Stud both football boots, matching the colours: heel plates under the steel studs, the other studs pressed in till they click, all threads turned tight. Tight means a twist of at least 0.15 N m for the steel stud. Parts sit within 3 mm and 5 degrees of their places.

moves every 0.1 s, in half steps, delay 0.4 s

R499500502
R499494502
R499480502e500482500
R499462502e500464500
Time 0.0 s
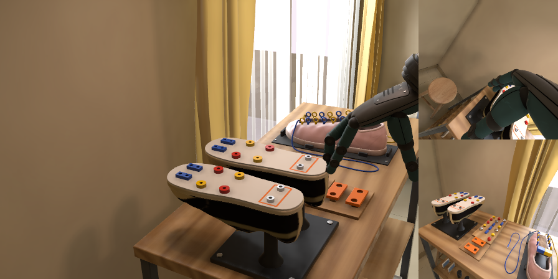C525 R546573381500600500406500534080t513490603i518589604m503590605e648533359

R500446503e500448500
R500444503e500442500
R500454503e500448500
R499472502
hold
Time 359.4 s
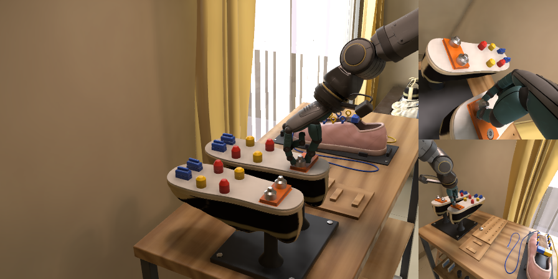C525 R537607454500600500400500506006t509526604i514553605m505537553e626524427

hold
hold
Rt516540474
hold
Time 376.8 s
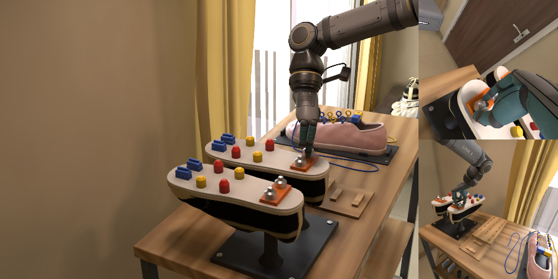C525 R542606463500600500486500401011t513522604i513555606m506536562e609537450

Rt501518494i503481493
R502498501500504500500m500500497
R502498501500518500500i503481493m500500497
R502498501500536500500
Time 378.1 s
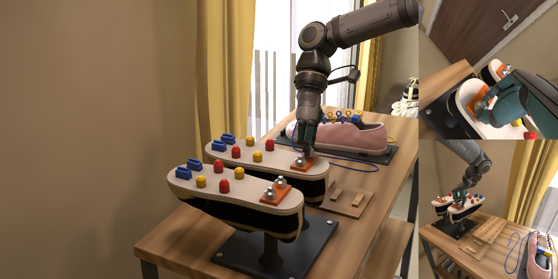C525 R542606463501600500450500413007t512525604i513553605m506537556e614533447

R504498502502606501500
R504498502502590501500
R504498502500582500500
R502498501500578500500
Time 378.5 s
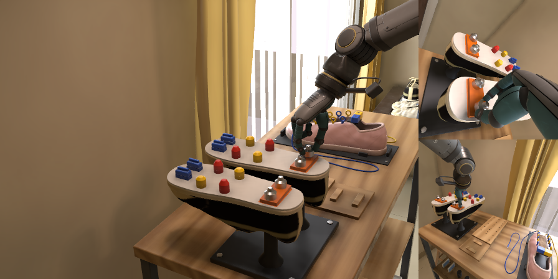C525 R542606463501600500403501477007t512525604i513553605m506537553e625525433

R502498501500576500500
R502498501502576501500
R502498501503586499500
R501498503503604499500
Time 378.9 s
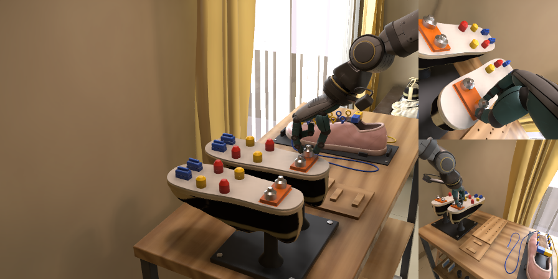C525 R542606463501600500405501531007t513526603i513554605m506538553e629523425

R501498503503624499500
R501498503503638499500
R501498503505648498500
R503498504504652497500
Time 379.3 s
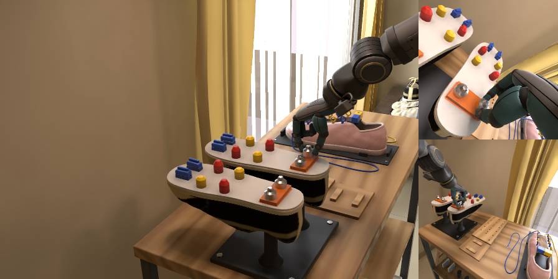C525 R542606463500600498426501567007t513526603i512555605m506538553e629523424

R504498502504652497500t502515495i504480492
R504498502501652498500
R502498501501636498500t501510497i502488496
R502498501501600498500t500502500i499498500
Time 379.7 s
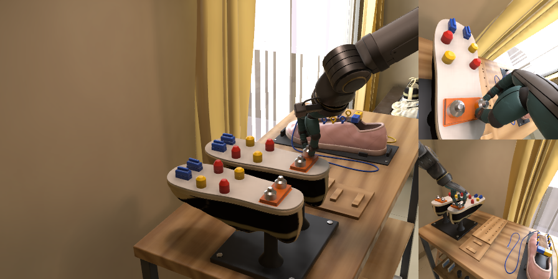C525 R542606463499600498485502599007t513526604i513554605m506538553e619525426

R502498501501542498500t501500500i498502500
R502498501500468500500t501499500i499502500
R502498501500406500500i499502500
R502498501500366500500t500498500i499503500
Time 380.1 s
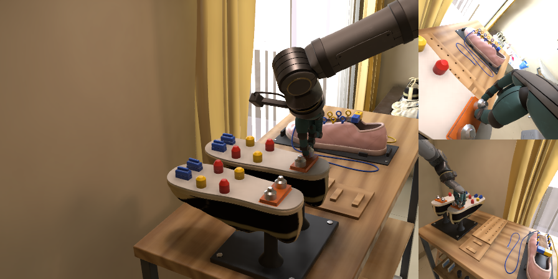C525 R542606463499600499562501578008t513524604i515552605m506538553e602534430

R503498499500350500500t500497500i499504500
R503498499500346500500i500503500
R501500498500348500500i500502500m500500502
R501500498500352500500m500500505
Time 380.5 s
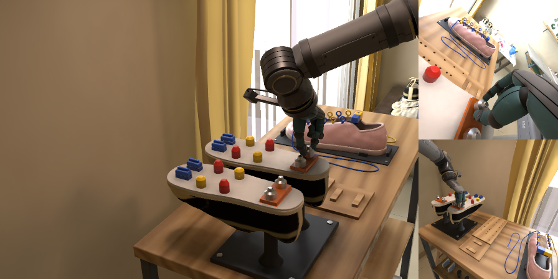C525 R542606464500600500565500576011t513522604i513555605m506538553e601535430

R501500498500360500500m500498506
R500498500499380502500m499499506
R499496502501398503500m499500505
R498496504501414503500m500500502
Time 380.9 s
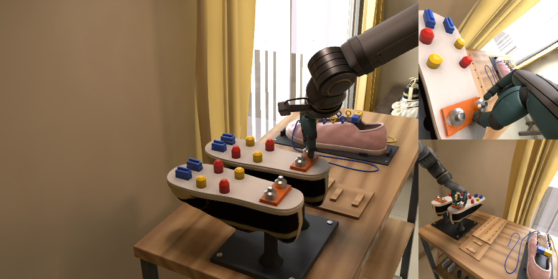C525 R542606463500600499489501599016t513520604i513559605m506538553e618526426

R499498506501420503500m500500502
R499498506502422501500m500500501
R499498506501422503500
R496498503501420503500
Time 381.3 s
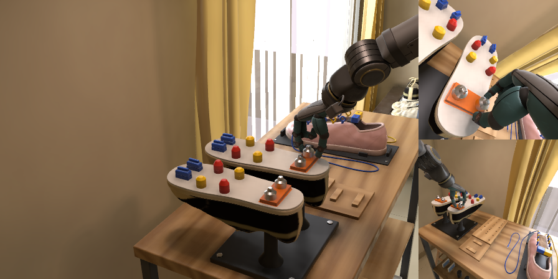C525 R543606463501600499428502570016t513520604i513560605m505536560e629523424

R497498501499414502500
R497498501499392502500
R497498501499372502500
R497498501498354504500
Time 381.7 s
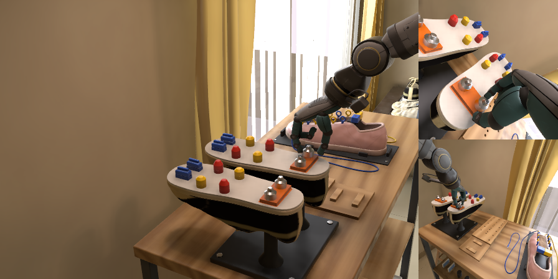C525 R543606463501600500406502534016t513519604i513560605m505536562e629523425

R497498501498348504500m500500501
R499500502499346502500
R501500503499346502500t500503500i500496500
R504502502500346500500t500504500i500494500
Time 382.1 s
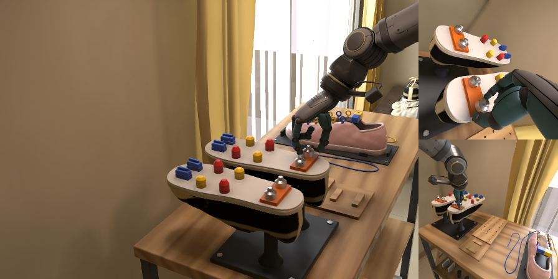C525 R543606463502600500402502482016t513519604i513560605m505536562e625525431

R504500502498360499500
R502500501498402499500t499504500i500494500
Ri500499499
Rt499499500i500497499
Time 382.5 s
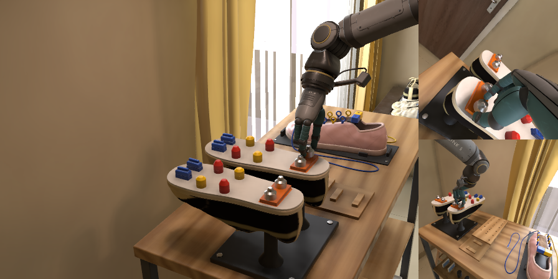C525 R542605463500600500447500415015t513520604i513559605m505536562e614533445

Rt500506498i501490497m500500499
Rt501513496i503483495m500500497
Rt502517494i504481493
R501498503500510500500t501511497i502487496m500500497
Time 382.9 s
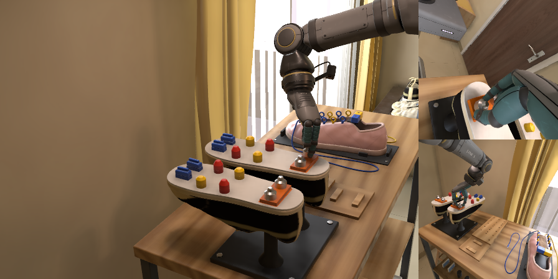C525 R542606463500600500506500400009t513524604i512555606m505536563e604542452

R501498503500524500500t500506499i500492498m500500497
R503498504502550501500
R501498503502574501500t502508498i501490497m500500497
R501498503502602501500t502510497i502488496
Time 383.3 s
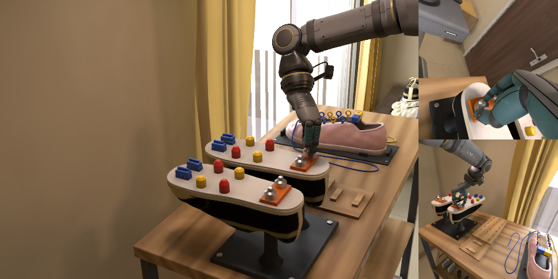C525 R542606463500600500508500400007t513524604i514553605m505536560e604543452

R501498503500624500500t502512496i502486495m500500497
R501498503500640500500t502514496i502484495
R501498503500650500500t503516495i503483494m500500498
R503498504499654502500t503517494i503482493m500501498
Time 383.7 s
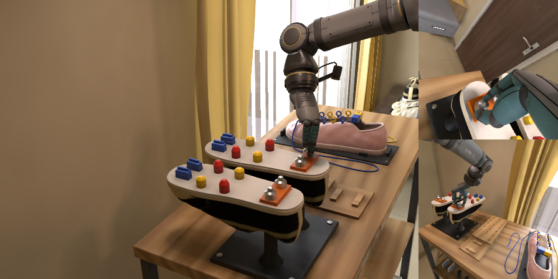C525 R542606463500600500488500401008t512524604i513554606m505536557e607539451

R503500504499654502500
R504498505499638502500
R504498505500616500500
R503498504502596501500
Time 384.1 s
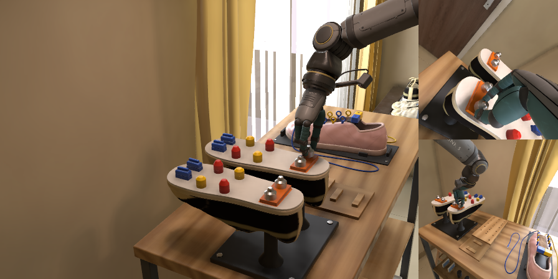C525 R542606463501600501427501431007t513524604i513553605m505537555e618529441

R504498502502586501500
R502498501502580501500t501514495
R502498501499578502500
R502498501499576502500
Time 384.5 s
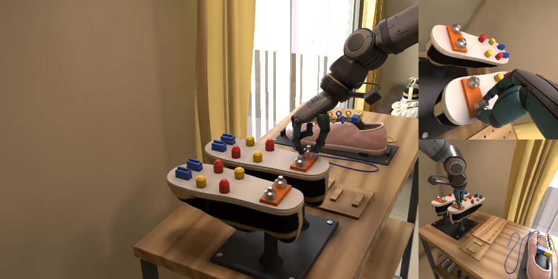C525 R542606463501600500400501501007t514526603i513554605m505537553e627524429

R502498501500578500500
R502498501503592499500
R501498503503612499500
R501498503503632499500
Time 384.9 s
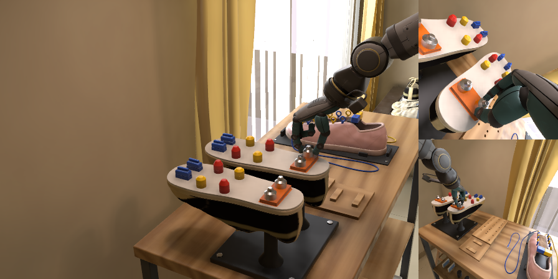C525 R542606463501600500411501545007t514526603i513554605m505537553e630523424

R501498503504644500500
R501498503504650500500
R502498501503652499500
R502498501503652499500
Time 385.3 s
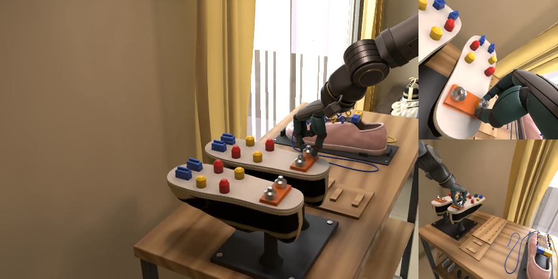C525 R542606463501600498440502580007t514526603i513554605m505537553e627523424

R502498501501650498500t500515495i503483494
R503498499501622498500t500507498i501493498
R503498499501582498500t501500500i500501500
R503498499500512500500t501499500i500501500e494506508
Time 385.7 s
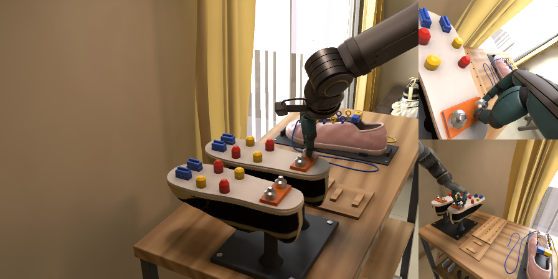C525 R542606464500600499515501599008t514525604i513553605m505537553e613528427

R502498501500440500500t501499500i500502500
R502498501500386500500t501498500i500502500
R502498501500358500500t500497500i500503500
R503498499500348500500t500497500
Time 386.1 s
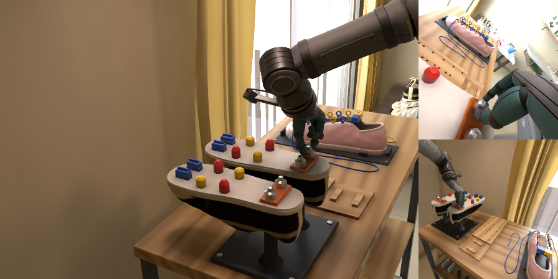C525 R542606463500600500575500566009t513524604i513553605m505537553e598537430

R503498499500346500500i500503500m500500502
R503500499500350500500t499499500m500500505
R501500498500354500500
R500500500500368500500t499500501m500500505
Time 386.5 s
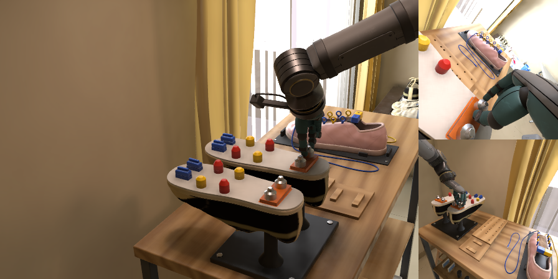C525 R542606464500600500542500591013t514521604i513556605m505537553e607531429

R499498502501388503500m500499504
R498496504501406503500
R498496504501418503500m500499503
R500496504502424501500m500500502
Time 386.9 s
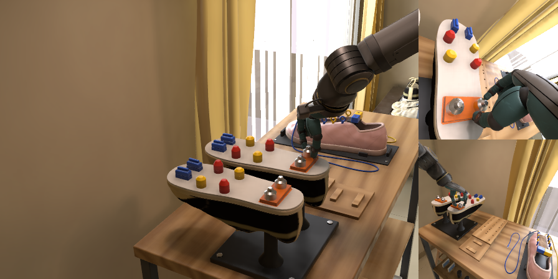C525 R543606463501600499463501593016t513520604i513559605m505537557e623524425

R500498504502424501500
R498498504502422501500
R496500503499420502500t500499500
R496498503499408502500
